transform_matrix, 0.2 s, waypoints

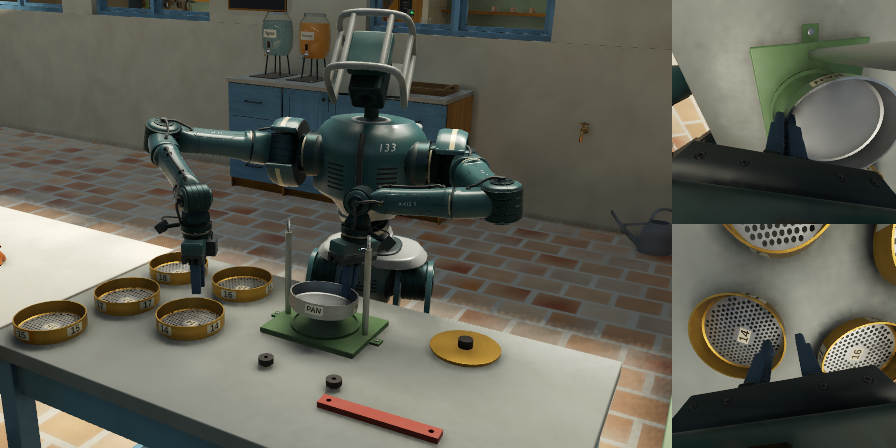R 415 -312 67, 0 0 -100, -97 -23 0, 32. L 366 30 78, 10 -7 -99, 84 -54 12, 3. Base. Camera 1784 342 727, -92 -22 -32, -24 97 3
right matrix: 0.227 -0.974 0.002 0.415 -0.974 -0.227 -0.002 -0.312 0.002 -0.001 -1.000 0.067; gripper: 0.032
left matrix: 0.541 0.835 0.100 0.366 0.841 -0.536 -0.068 0.030 -0.003 0.121 -0.993 0.078; gripper: 0.003
base: 0.000 0.000 0.000

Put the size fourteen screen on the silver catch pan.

right matrix: 0.234 -0.972 0.004 0.416 -0.972 -0.234 -0.002 -0.315 0.003 -0.004 -1.000 0.031
left matrix: 0.542 0.834 0.102 0.354 0.841 -0.537 -0.067 0.030 -0.001 0.122 -0.993 0.047; gripper: 0.000
base: -0.001 0.000 0.000
